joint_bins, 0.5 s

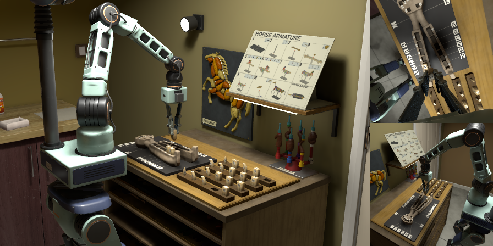R joints -54 24 -51 116 24 51 84, 439 84 176, 0 0 -100, 100 -7 0, 16. Torso joints 407. Base. Camera -711 -1538 767, 57 77 -27, 80 -60 1

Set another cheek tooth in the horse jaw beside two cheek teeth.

120 140 143 140 142 105 138 0 128 128 128 128
